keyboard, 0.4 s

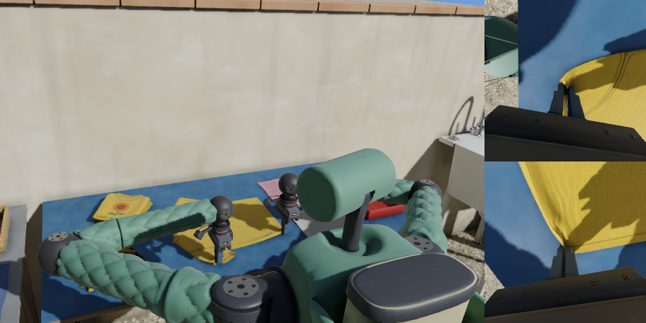R 220 921 1379, 0 100 0, -39 0 92, 3. L -35 922 1180, 0 100 0, -39 0 92, 8. Base. Camera 1736, 2 41 91, 100 -5 0

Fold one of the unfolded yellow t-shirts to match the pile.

R> a1 x2 L> w1 x5
